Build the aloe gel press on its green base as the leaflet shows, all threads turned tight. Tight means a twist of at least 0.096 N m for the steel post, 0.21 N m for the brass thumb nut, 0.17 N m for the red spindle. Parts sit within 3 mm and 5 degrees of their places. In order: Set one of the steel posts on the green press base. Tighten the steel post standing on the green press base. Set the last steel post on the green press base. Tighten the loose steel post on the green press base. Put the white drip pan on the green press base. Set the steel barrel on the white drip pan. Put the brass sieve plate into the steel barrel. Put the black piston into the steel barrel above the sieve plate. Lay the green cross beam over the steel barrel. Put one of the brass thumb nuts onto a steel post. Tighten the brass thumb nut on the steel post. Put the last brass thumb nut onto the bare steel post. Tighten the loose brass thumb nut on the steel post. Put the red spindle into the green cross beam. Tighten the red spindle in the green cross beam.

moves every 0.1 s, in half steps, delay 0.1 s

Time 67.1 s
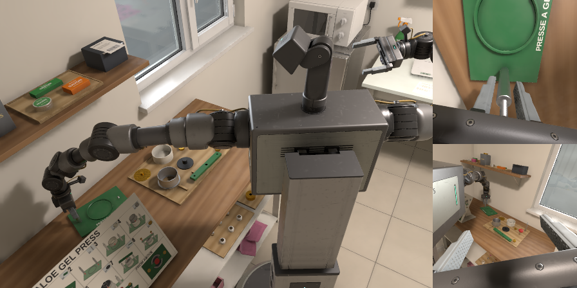C542 R615651522401515497491462592110e711683479 L336772455500600500553500415030e399673451

L501502502500424500500
L503500501500392500500
L503498501500382500500
L500500500500378500500
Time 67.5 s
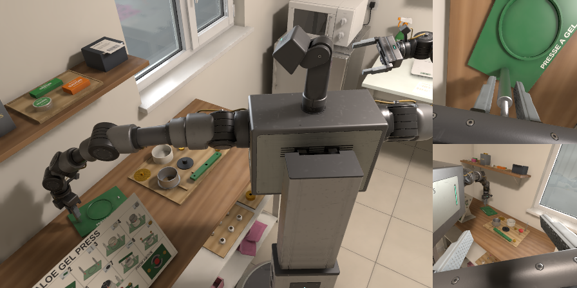C542 R615651522401515497491462592110e711683479 L337772456500600500591500458030e399673451

L499500498500378500500
L500500500500380500500
L500500500500378500500
L500500500500378500500
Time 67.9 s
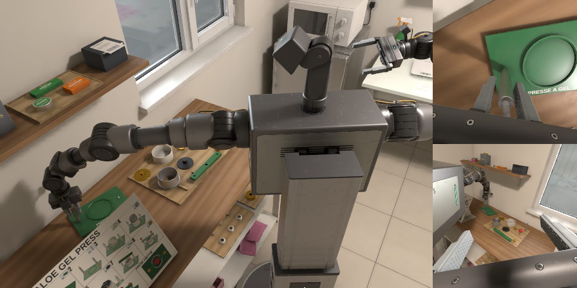C542 R615651522401515497491462592110e711683479 L337772456500600500589500545030e399673451

L500500500500380500500
L500500500500378500500
L500500500500378500500
L500500500500380500500
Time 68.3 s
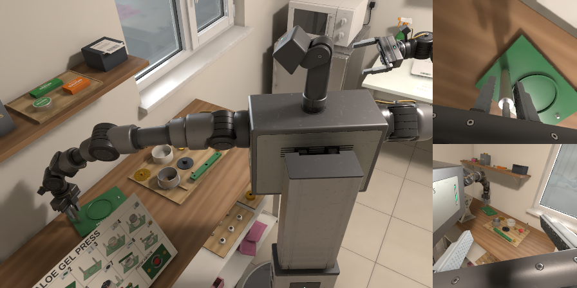C542 R615651522401515497491462592110e711683479 L337772456500600500520500598030e400673451

L500498500500380500500
L500498500499378498500
L500500500499376498500
L502502499498378501500
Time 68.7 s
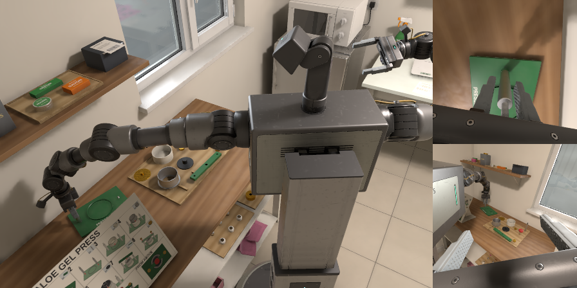C542 R615651522401515497491462592110e711683479 L337772456500600500436500577030e400674451

L499500498498378501500
L500498500500380500500
L502500499500380500500e499496498
L500500500500380500500
